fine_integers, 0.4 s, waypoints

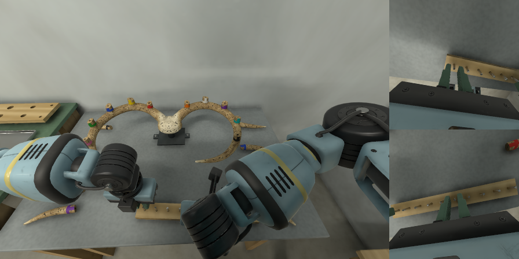R 353 -29 61, 41 -2 -91, -4 -100 1, 17. L 363 153 57, 0 0 -100, -4 -100 0, 17. Base. Head 0 46. Camera 201 0 535, 70 0 -72, 0 -100 0
35339,-2850,6129,30567,-535,6605,1702,36292,15262,5735,31399,-579,51,1702,0,0,0,-16,7983

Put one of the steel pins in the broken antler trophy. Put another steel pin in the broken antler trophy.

35353,-2869,4462,30569,-511,6616,1702,36356,15120,4072,31428,-500,48,1702,6,-1,0,-20,7981
